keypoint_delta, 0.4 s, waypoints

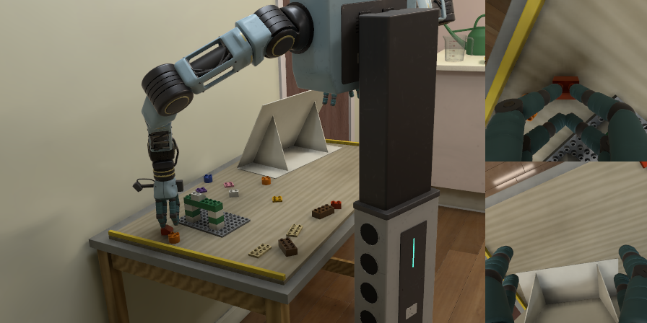R 314 417 1831, 0 100 0, -80 0 -60, 112, tips 19 -66 131, 19 66 131, -19 66 131, -19 -66 131. L -254 654 1428, -1 100 0, 1 0 100, 7, tips 19 11 131, 19 -12 131, -19 -6 128, -19 5 129. Base. Camera 1465, -2 32 95, 100 7 0

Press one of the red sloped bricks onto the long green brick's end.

R501500499499499501499499501 L507442507496501492505501508t500489495i500518492m500508495r500492495 B500500500
